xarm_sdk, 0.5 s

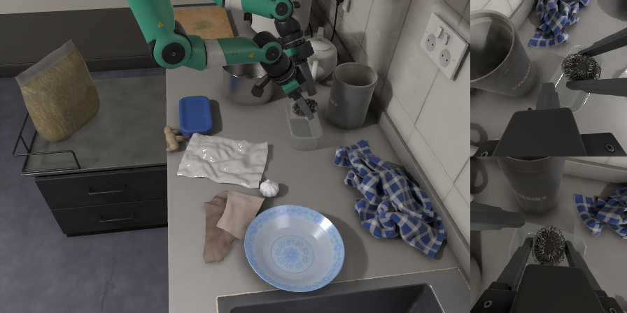R 393 -37 98, 50 16 -85, 29 -96 -1, 56. L 412 30 108, 42 -44 -80, -73 -69 0, 0. Base. Camera 262 -925 799, -5 70 -72, 100 8 0
right.set_servo_cartesian([393.0, -36.5, 98.2, -179.3, -31.7, 16.7])
right.set_gripper_position(599)
left.set_servo_cartesian([412.0, 30.5, 108.0, -179.7, -37.2, -46.9])
left.set_gripper_position(0)
base.move(0.0, 0.0, 0.0)

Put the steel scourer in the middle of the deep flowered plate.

right.set_servo_cartesian([397.3, -46.0, 105.1, -179.1, -33.3, 15.6])
right.set_gripper_position(545)
left.set_servo_cartesian([405.1, 37.0, 115.0, -178.3, -38.8, -46.3])
left.set_gripper_position(340)
base.move(-0.1, -0.1, 0.0)
